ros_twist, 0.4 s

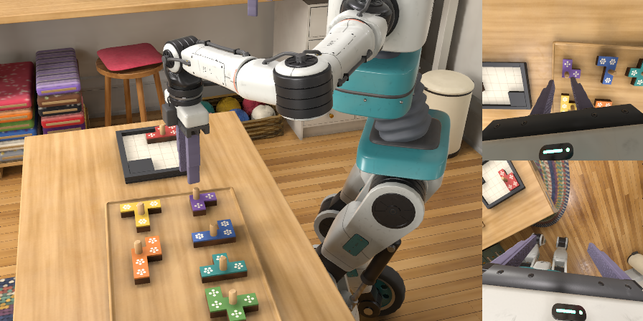R 358 -104 291, 0 0 -100, 0 -100 0, 128. L 354 402 85, 1 0 -100, -68 73 -1, 40. Base. Camera -88 1368 767, 27 -80 -53, -95 -32 0

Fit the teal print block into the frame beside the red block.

right_twist: {linear: {x: 0.000, y: 0.000, z: 0.000}, angular: {x: 0.00, y: 0.00, z: 0.00}}
right_gripper: {position: 0.128}
left_twist: {linear: {x: -0.140, y: 0.186, z: 0.000}, angular: {x: 0.00, y: 0.00, z: 0.33}}
left_gripper: {position: 0.040}
cmd_vel: {linear: {x: 0.000, y: 0.000}, angular: {z: 0.000}}
